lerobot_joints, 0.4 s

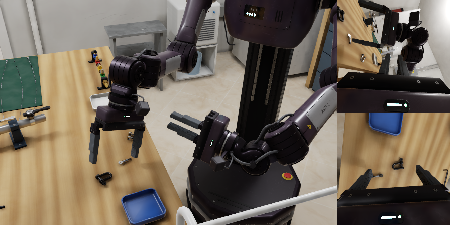R joints 44 -3 -4 68 11 -89 108, 720 -190 59, 40 2 -92, 84 -42 35, 110. L joints 60 11 -50 39 -60 52 -87, 624 -76 137, -2 -99 14, -25 14 96, 19. Torso joints 653. Camera 1267 219 665, -73 -36 -58, -44 90 1
{"right_j1.pos": 44.3, "right_j2.pos": -2.8, "right_j3.pos": -3.9, "right_j4.pos": 68.4, "right_j5.pos": 11.5, "right_j6.pos": -89.0, "right_j7.pos": 107.8, "right_grip.pos": 100, "left_j1.pos": 60.1, "left_j2.pos": 10.6, "left_j3.pos": -50.2, "left_j4.pos": 39.3, "left_j5.pos": -60.1, "left_j6.pos": 52.4, "left_j7.pos": -87.4, "left_grip.pos": 17, "t1.pos": 653.3}

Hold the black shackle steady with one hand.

{"right_j1.pos": 47.6, "right_j2.pos": -3.2, "right_j3.pos": -2.6, "right_j4.pos": 62.8, "right_j5.pos": 11.1, "right_j6.pos": -90.7, "right_j7.pos": 107.5, "right_grip.pos": 100, "left_j1.pos": 60.2, "left_j2.pos": 10.5, "left_j3.pos": -50.3, "left_j4.pos": 39.1, "left_j5.pos": -60.1, "left_j6.pos": 52.5, "left_j7.pos": -87.4, "left_grip.pos": 17, "t1.pos": 653.3}
